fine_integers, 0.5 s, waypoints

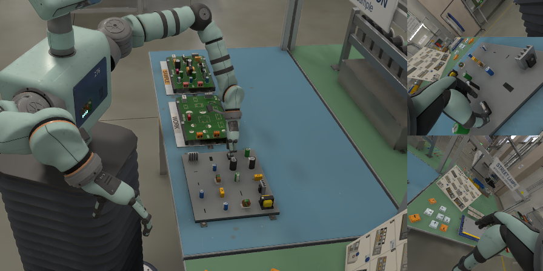R 366 -435 422, 0 0 -100, 100 0 0, 81, tips 13 -10 103, 18 89 104, 3 90 105. L 425 308 30, -1 0 -100, -43 90 0, 24, tips 12 -14 104, 13 -65 105, 5 -37 63. Base. Camera 635 -942 1040, -19 78 -60, 96 27 4
36586,-43464,42212,-22212,-22212,-9,8060,1261,-1034,10330,1783,8898,10428,339,8963,10528,42514,30829,3044,6919,-30596,-48,2408,1228,-1406,10427,1265,-6487,10519,534,-3662,6266,0,0,0

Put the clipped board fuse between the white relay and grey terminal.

36588,-43449,42221,-22210,-22211,-15,8060,1258,-1031,10331,1785,8896,10429,337,8961,10529,42597,30860,1542,6940,-30603,-48,1824,1228,-1906,10426,1265,-5987,10519,535,-3671,6266,1,-19,0
